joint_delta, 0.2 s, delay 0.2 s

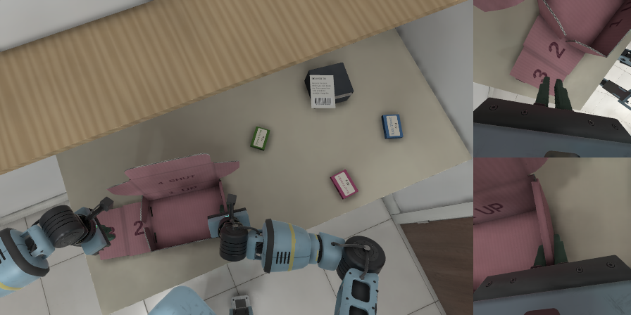R joints 69 36 -77 116 23 -83 74, 467 -126 28, 50 3 -87, 4 -100 -1, 9. L joints 100 48 -90 108 86 -80 -7, 448 206 107, -8 -12 -99, -91 -39 12, 12. Torso joints 438. Base. Camera 365 -133 1069, 24 -5 -97, -18 -98 1

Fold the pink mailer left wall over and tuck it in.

R494503495496480513503491 L440580540471566572640496 B500500500
